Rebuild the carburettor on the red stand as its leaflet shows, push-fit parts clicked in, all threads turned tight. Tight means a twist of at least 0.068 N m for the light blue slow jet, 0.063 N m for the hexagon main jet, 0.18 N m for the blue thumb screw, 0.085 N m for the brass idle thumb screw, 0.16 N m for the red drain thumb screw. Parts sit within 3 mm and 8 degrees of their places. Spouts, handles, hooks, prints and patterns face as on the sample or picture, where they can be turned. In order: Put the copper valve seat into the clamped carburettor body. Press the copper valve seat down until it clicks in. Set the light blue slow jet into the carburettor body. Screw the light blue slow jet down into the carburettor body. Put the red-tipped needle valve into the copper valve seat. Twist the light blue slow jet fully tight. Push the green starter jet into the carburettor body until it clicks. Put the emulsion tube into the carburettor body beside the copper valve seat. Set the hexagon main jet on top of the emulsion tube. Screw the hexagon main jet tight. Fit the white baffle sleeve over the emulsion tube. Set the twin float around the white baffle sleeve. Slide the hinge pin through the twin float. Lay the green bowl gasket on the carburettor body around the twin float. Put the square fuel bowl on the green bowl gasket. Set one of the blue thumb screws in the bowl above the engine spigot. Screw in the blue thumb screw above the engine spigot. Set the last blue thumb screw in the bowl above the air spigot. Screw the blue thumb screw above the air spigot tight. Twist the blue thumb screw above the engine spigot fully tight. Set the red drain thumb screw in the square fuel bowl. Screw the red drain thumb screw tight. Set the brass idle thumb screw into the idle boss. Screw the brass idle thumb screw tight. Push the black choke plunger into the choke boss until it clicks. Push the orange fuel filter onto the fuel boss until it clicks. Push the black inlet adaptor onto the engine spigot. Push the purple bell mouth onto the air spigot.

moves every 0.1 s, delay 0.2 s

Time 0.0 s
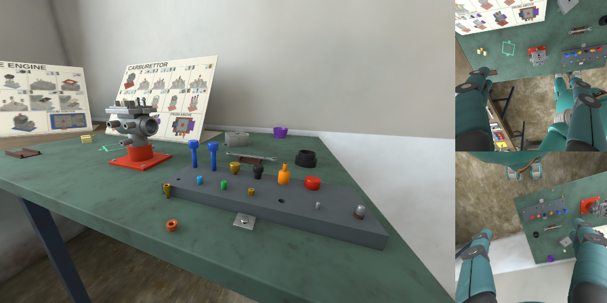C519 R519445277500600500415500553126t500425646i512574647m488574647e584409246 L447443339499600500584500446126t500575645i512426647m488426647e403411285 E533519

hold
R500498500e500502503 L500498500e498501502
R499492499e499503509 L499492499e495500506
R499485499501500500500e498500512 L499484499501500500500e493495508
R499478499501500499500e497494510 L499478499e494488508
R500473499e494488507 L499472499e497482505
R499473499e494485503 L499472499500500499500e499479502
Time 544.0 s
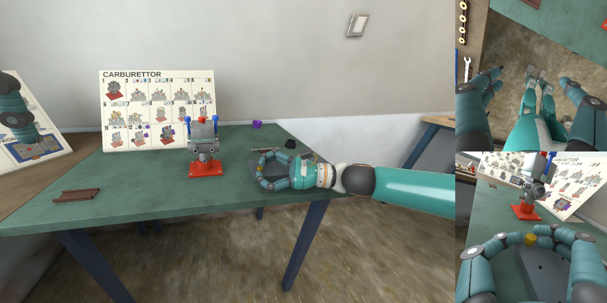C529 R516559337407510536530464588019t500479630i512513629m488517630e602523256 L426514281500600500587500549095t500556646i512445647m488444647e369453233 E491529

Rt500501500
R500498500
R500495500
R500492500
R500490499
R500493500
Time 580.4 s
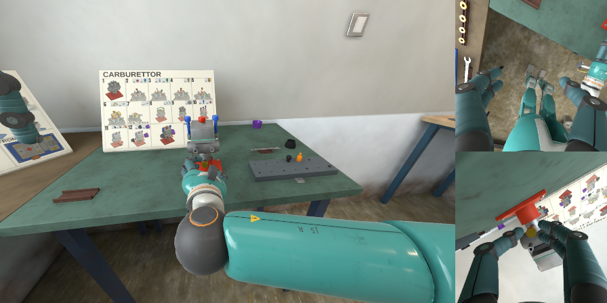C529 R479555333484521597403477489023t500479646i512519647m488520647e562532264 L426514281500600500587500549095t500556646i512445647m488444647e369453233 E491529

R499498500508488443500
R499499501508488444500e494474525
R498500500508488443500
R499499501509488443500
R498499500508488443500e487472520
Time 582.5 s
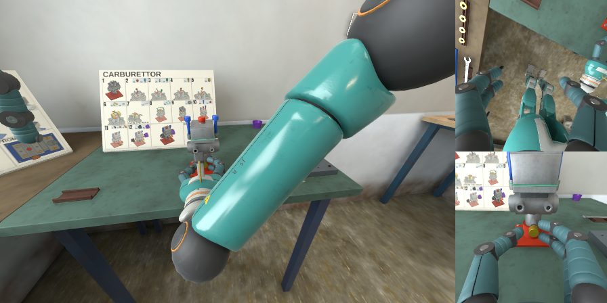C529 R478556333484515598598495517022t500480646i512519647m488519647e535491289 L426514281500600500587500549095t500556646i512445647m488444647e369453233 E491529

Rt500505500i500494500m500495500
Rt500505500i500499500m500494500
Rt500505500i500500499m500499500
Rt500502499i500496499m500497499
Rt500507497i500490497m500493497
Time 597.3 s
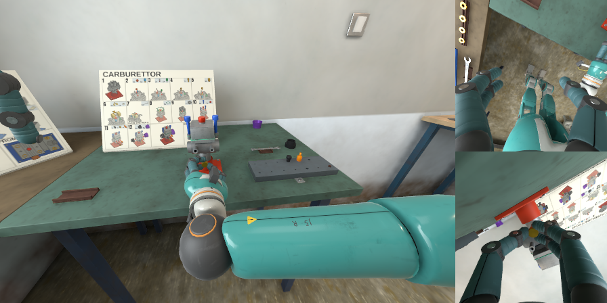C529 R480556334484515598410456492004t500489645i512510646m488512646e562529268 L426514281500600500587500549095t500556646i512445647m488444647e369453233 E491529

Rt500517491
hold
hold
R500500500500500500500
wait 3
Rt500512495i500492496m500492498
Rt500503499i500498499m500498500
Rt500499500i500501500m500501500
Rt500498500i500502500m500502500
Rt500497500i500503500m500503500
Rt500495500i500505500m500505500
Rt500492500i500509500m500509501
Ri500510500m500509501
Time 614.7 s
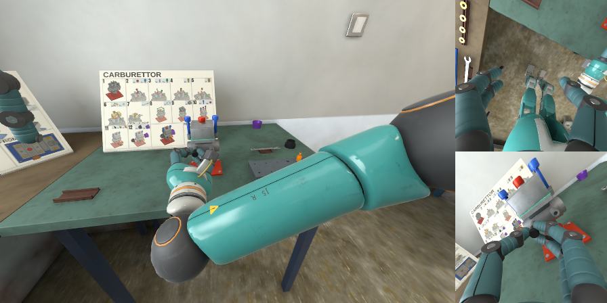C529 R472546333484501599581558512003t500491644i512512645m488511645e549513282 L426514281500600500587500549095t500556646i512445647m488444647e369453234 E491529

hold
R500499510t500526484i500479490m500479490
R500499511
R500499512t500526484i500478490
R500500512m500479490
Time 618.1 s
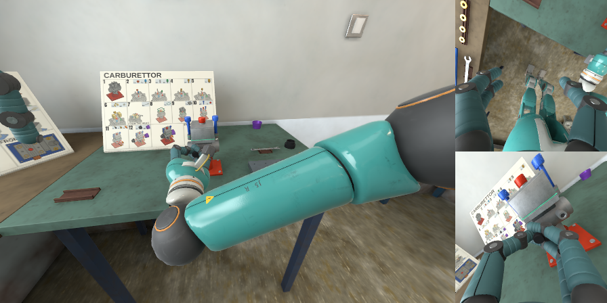C529 R470545337484501599581558513000t500500639i512502640m488503642e548512283 L426514281500600500587500549095t500556646i512445647m488444647e369453234 E491529

R500502503500500500500
hold
Ri500487495m500486493
Ri500488495
R500500500
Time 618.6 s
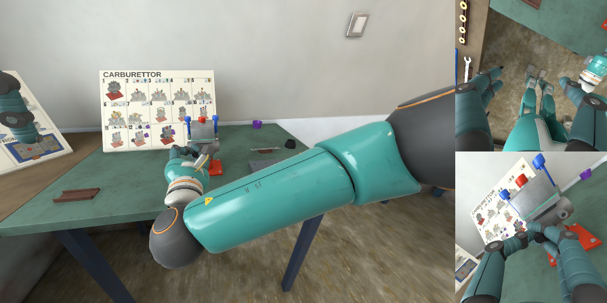C529 R470545336484501599580558513000t500501638i512502641m488503642e548512282 L426514281500600500587500549095t500556646i512445647m488444647e369453234 E491529

hold
Rt500517490i500486493m500485492
Rt500516489i500487493
R500500500500500500500
Rt500515489
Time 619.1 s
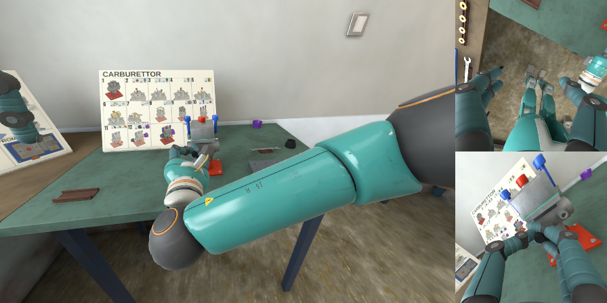C529 R470545335483501599581558513000t500501639i512503642m488504643e548512282 L427514281500600500587500549095t500556646i512445647m488444647e369453233 E491529

hold
Rt500514489m500486492
Ri500488494m500486493
Rt500507494i500494497m500493497
Rt500498499i500502501m500502501
Rt500496499i500505501m500504501
Rt500495500i500506502m500505501
Rt500494500i500508502m500506501
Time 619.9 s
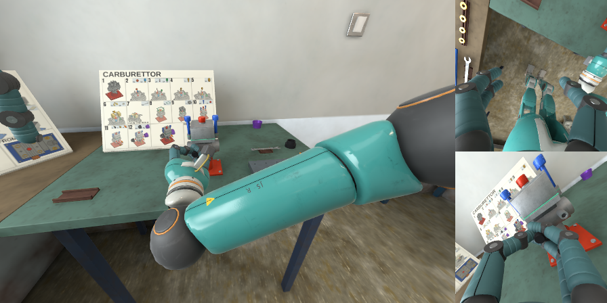C529 R470545335483500599580558514000t500500638i512503642m488504643e548512282 L426514281500600500587500549095t500556646i512445647m488444647e369453233 E491529

Rt500488503i500512503m500511502
Rt500485504i500517504m500515503
Rt500486505i500519505m500516504
Rt500490504i500520505m500516504
Rt500494503i500520505m500516504
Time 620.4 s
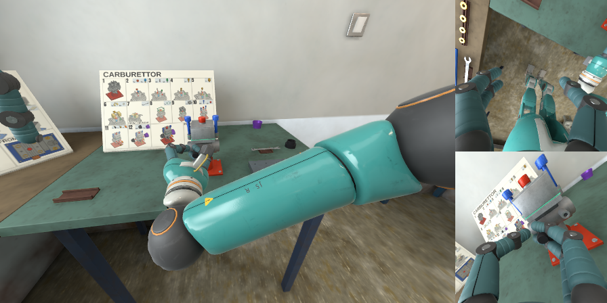C529 R470544335483500599580558514005t500488640i512509643m488511644e548512282 L426514281500600500587500549095t500556646i512445647m488444647e369453233 E491529

R506505507i500520505m500516504
R509507514499502499500i500520505m500516504
R511508515t500500501i500521505
R512508508i500523506m500518504
R512508504500502499500i500526506m500520505
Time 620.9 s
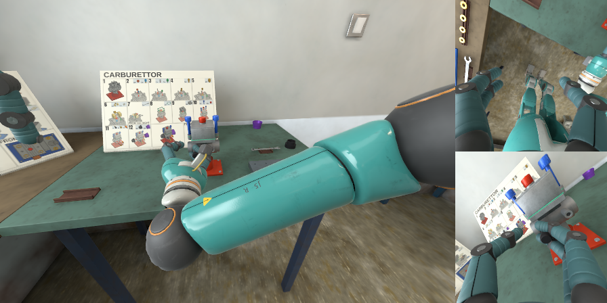C529 R469544335482500598580558514019t500478644i512513644m488515644e548512282 L426514281500600500587500549095t500556646i512445647m488444647e369453234 E491529

R511507504t500501501i500527506
Ri500527505m500522505
Ri500515502m500518503
Ri500490499
Ri500483498
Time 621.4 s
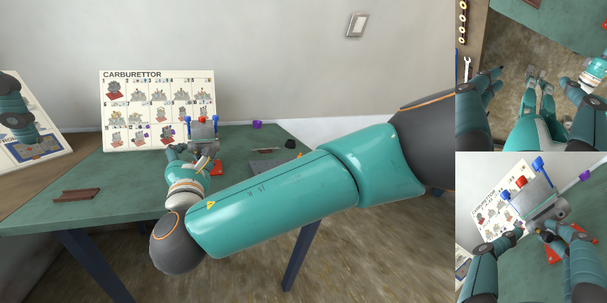C529 R471545334484501599581557513031t500479646i512534649m488519647e549513282 L427514281500600500587500549095t500556646i512445647m488444647e369453234 E491529

R505504503i500484498m500518502
R503504499i500491498
R502504495
R501504491
R500504489m500515501
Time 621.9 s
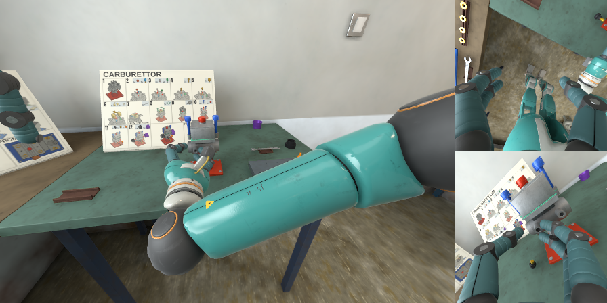C529 R471545334484501599581558512025t500479646i512521647m488521648e548513281 L426514281500600500587500549095t500556646i512445647m488444647e369453233 E491529

R499502490m500509500
R497502490m500503500
R496500489m500496499
R496500488501500501500m500487498
R497501489m500486498
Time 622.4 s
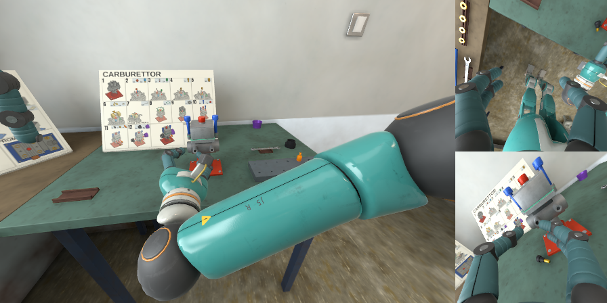C529 R470546329485501599581557512032t500479646i512520647m488535649e547514280 L426513281500600500587500549095t500556646i512445647m488444647e369453233 E491529

R498501492
Rm500494499
hold
hold
R499500504
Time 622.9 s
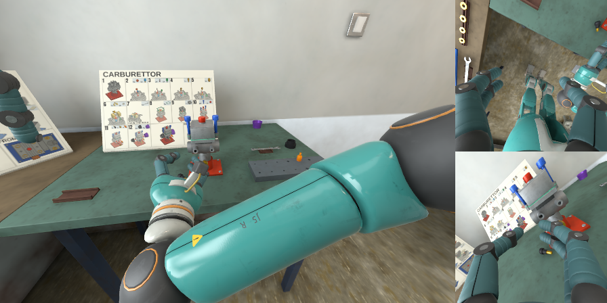C529 R469546324485500599581558513025t500479646i512520647m488521647e546516278 L426513281500600500587500549095t500556646i512445647m488444647e369453233 E491529

R499500507
R499500507
R499500505
R499500504
R499500503
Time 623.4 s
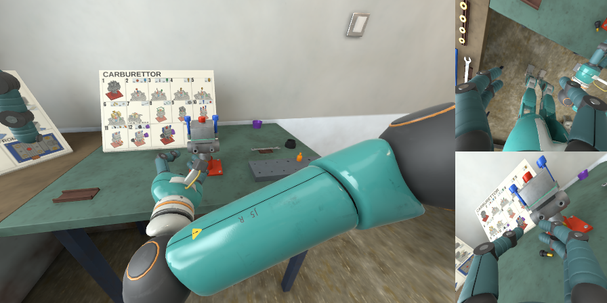C529 R469546326485500599581558513024t500479646i512520647m488520646e546516279 L426514281500600500587500549095t500556646i512445647m488444647e369453233 E491529

R500501503
R500501503
R500500503
R499500503
R499500503
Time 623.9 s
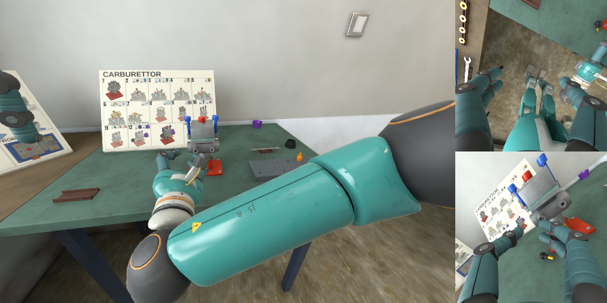C529 R468546328485500599581558513024t500479646i512520647m488520646e545515279 L426514281500600500587500549095t500556646i512445647m488444647e369453233 E491529

R500500502
hold
hold
hold
R499501502
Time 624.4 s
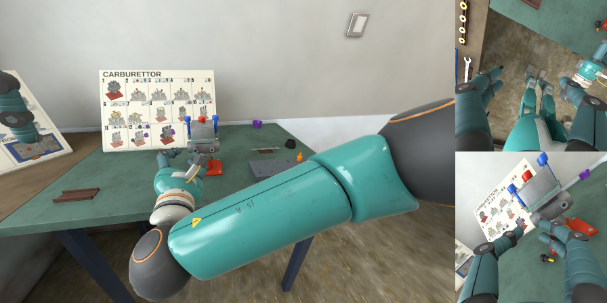C529 R468546329485500599581558513024t500479646i512520647m488520646e545515279 L427514281500600500587500549095t500556646i512445647m488444647e369453233 E491529

R499500503
R499500503
R500500503
R500500504
R500500504
hold
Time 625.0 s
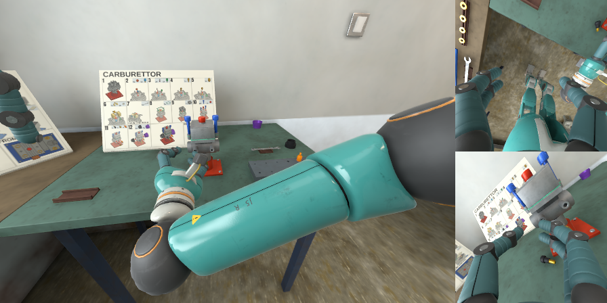C529 R468546331485500599581558513024t500479646i512520647m488520646e545515279 L426514281500600500587500549095t500556646i512445647m488444647e369453233 E491529

hold
hold
R499500501
R499500503
R499500504
R500500504
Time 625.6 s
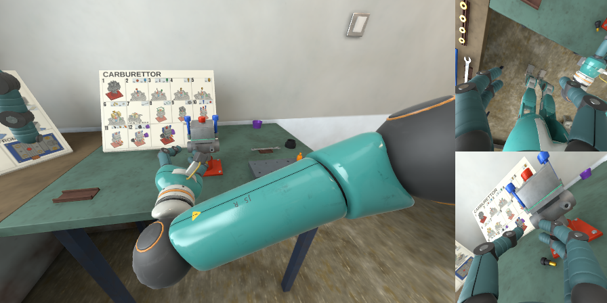C529 R467546332485500599581558513024t500479646i512520647m488520646e545514279 L426514281500600500587500549095t500556646i512445647m488444647e369453233 E491529

R499500505
R499500506
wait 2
R499499506i500501502
R499499507
R499499508
R499499509i500501503
R498499510
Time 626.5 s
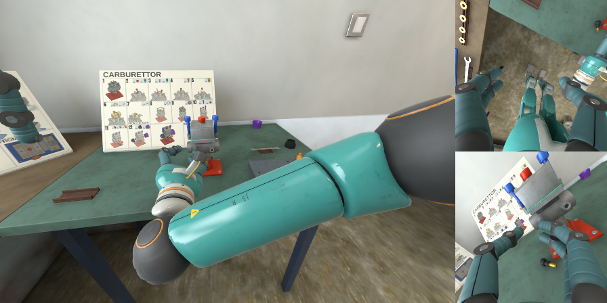C529 R468546333485500599581558512024t500479646i512519645m488520646e544514280 L426513281500600500587500549095t500556646i512445647m488444647e369453233 E491529

R498499511i500502503
R498499513
Ri500502504
R498499513i500503504
hold
Ri500504505
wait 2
R498499515i500505505
R498499516
R498499518
R498499519i500506505
Ri500507506
hold
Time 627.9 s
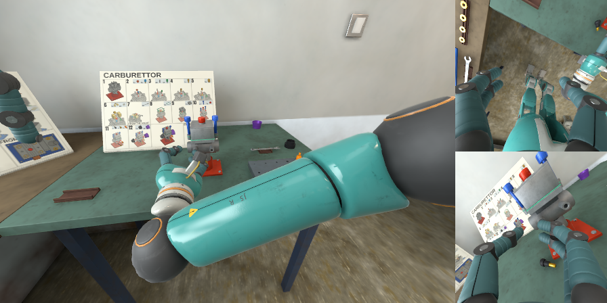C529 R468547334486500599581558511023t500479646i512518645m488520646e543515280 L426513281500600500587500549095t500556646i512445647m488444647e369453234 E491529

Ri500508506
Ri500509506
R498498517i500510507
R499498511
R500499504i500510507
R502499496i500510505
R504500488
R505501478i500505500
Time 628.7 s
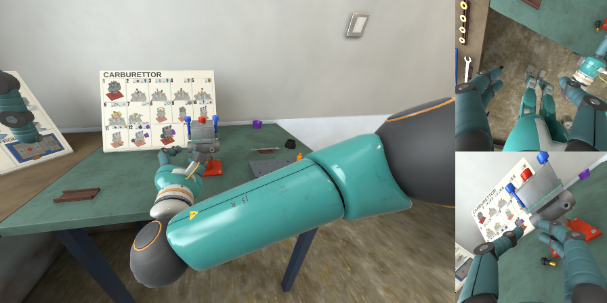C529 R468546332486500599581558512024t500479646i512520649m488520646e544515279 L426514281500600500587500549095t500556646i512445647m488444647e369453234 E491529

R504500474i500495496
R502499483i500493495
R501500495i500494496
Ri500497498
hold
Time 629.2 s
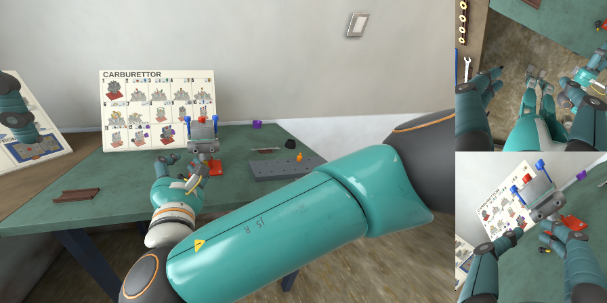C529 R470546323485500599581558513025t500479646i512522648m488520646e547517278 L426514281500600500587500549095t500556646i512445647m488444647e369453233 E491529

R502498500499499501500
R515493498494496506500e524491510
R530488498488492509500
R538486502484485501500
R540485506483478491500
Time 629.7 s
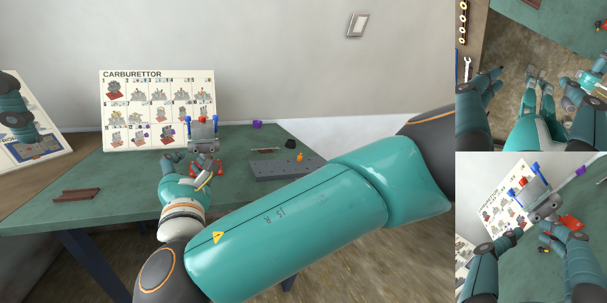C529 R474544322480505598577563512024t500479646i512520646m488520646e551515280 L426514281500600500587500549095t500556646i512445647m488444647e369453233 E491529

R539485509486472488500
R539486509489469490500
R537487508493469494500e566432488
R535488508496471497500e555449478
R529492507498475498500
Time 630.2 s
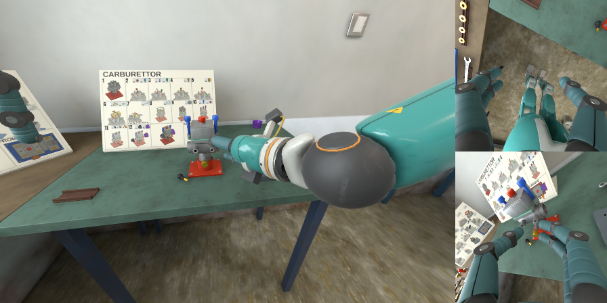C529 R494537325442533575575557533024t500479646i512520646m488520646e591487286 L426514281500600500587500549095t500556646i512445647m488444647e369453233 E491529

R522494505500481500500
R516496503501484501500
R513497503501486501500
R511498503501489501500
R510499503501492501500
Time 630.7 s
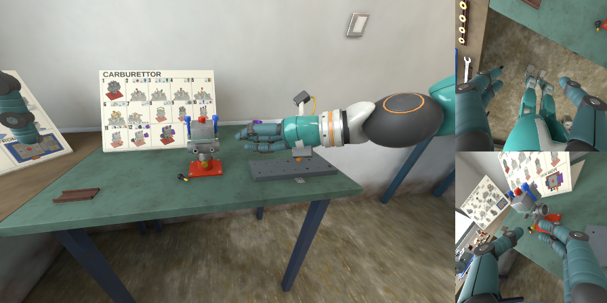C529 R506533327419534547558557559024t500479646i512520646m488520646e613476274 L426514281500600500587500549095t500556646i512445647m488444647e369453233 E491529

R510499503502493501500e507547472
R507498502502495502500e503530482
Re501512493
R500499500
hold
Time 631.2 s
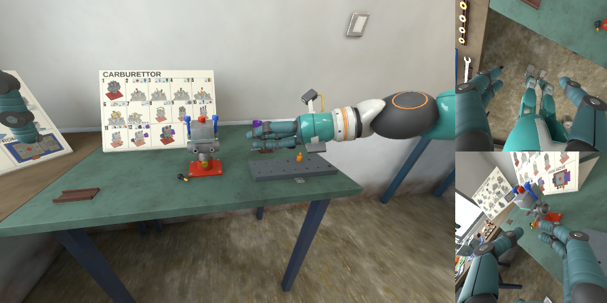C529 R511533329412531537548557566024t500479646i512520646m488520646e619496261 L426514281500600500587500549095t500556646i512445647m488444647e369453233 E491529

hold
R496500499500500498500e499492506 L498500500
R493501498501499496500e498484511 L496500500
R494500497501499495500e498480512 L494500499
R493501496501499495500e497476514 L494500499
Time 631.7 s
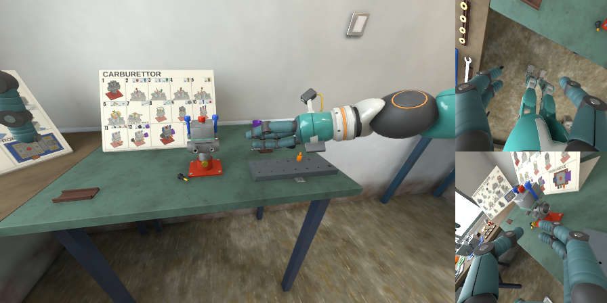C529 R510532328413533537549555567024t500479646i512520646m488520646e618493263 L426513281500600500587500549095t500556646i512445647m488444647e369453233 E491529

R491502496501499495500e493470519 L495500499
R492501497501499495500e491465521 L495500499
R495499497501499495500e490462520 L494501499
R490501494500498497500e483461523 L494501499
R487502492499497497500e474455527 L495499500
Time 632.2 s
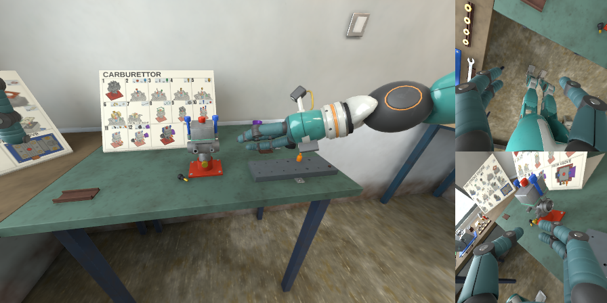C529 R506534326416540536553549569024t500479646i512520646m488520646e615477272 L423514280500600500587500549095t500556646i512445647m488444647e367453230 E491529

R493502495500498495500e470449525 L495500500
R502499501502500493500e472451518 L494500499
R502500502502501493500 L494500499
R497501499501500494500 L495500499
R494502496500499494500 L495500499
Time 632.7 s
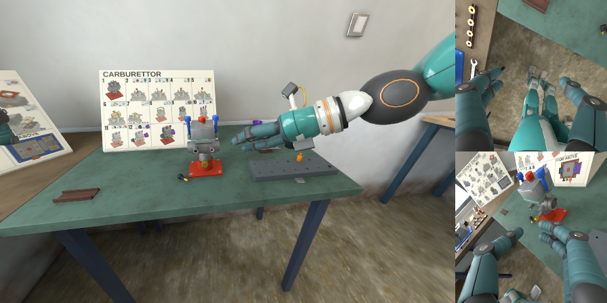C529 R503534324418546535555544571024t500479646i512520646m488520646e603457282 L420514280500600500587500549095t500556646i512445647m488444647e367452228 E491529

R485503492501496489500e463469514 L488500499
R475504488502493483500e435453518 L480500498
R470504486503492478500e417446513 L474501497
R466505483504490474500 L473500497
R462507480503488470500 L475501497
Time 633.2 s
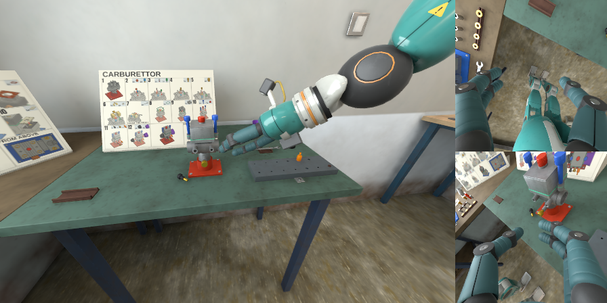C529 R493536319430564530557526578024t500479646i512520646m488520646e576436289 L411514279500600500587500549095t500556646i512445647m488444647e364451221 E491529

R457506480501485469500 L479500498
R455507479499484469500 L484500498
R455509477498482469500 L491500498
R455509477496481469500
R459509479494482473500 L500500500
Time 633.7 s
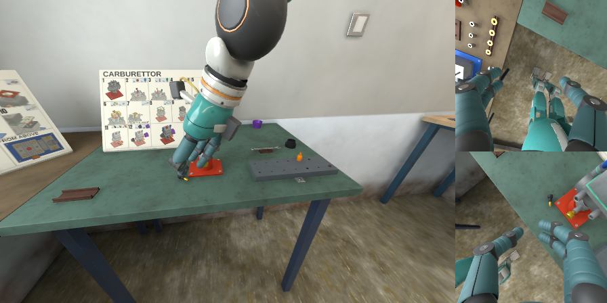C529 R475540309464592518542498591024t500479646i512520646m488520646e532421280 L402514278500600500587500549095t500556646i512445647m488444647e363449215 E491529

R464508482494484477500
R473506486495488482500
R481504490495491487500
R489502494497495493500e492519501
hold
